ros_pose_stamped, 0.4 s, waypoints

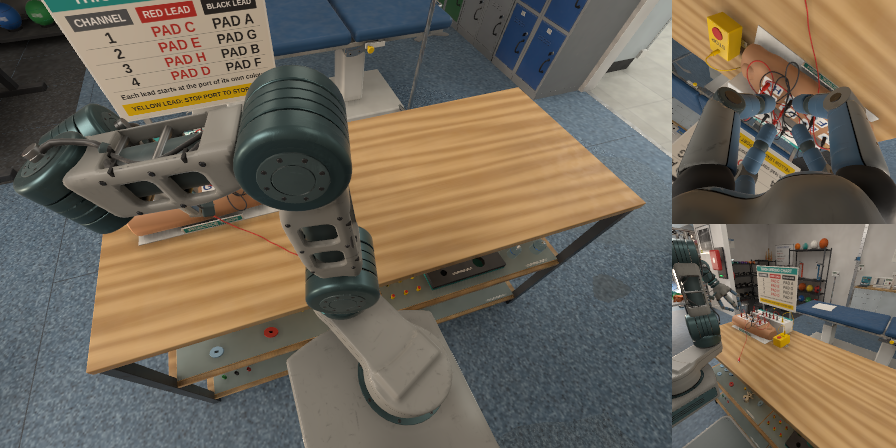R 481 255 1063, 49 -24 -84, 29 95 -10, 36, tips 0 -27 158, 27 0 157, 0 28 157, -27 0 158. Base. Head -18 56. Camera 8 141 1527, 53 -17 -83, -31 -95 0
pose: {position: {x: 0.4806, y: 0.2555, z: 1.0634}, orientation: {x: 0.128, y: 0.950, z: -0.089, w: 0.270}}
gripper: {position: 0.0358}
thumb: {thumb_x: 0.0000, thumb_y: -0.0272, thumb_z: 0.1578}
index: {index_x: 0.0272, index_y: 0.0000, index_z: 0.1574}
middle: {middle_x: 0.0000, middle_y: 0.0275, middle_z: 0.1574}
ring: {ring_x: -0.0271, ring_y: 0.0000, ring_z: 0.1578}
base: {forward: 0.0000, left: 0.0000, turn_left: 0.000}
head: {pan: -0.316, tilt: 0.975}

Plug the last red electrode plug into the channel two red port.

pose: {position: {x: 0.4368, y: 0.1854, z: 1.0498}, orientation: {x: 0.339, y: 0.905, z: -0.140, w: 0.215}}
gripper: {position: 0.0359}
index: {index_x: 0.0274, index_y: 0.0000, index_z: 0.1571}
middle: {middle_x: 0.0000, middle_y: 0.0277, middle_z: 0.1571}
ring: {ring_x: -0.0267, ring_y: 0.0000, ring_z: 0.1577}
head: {pan: -0.314, tilt: 0.974}
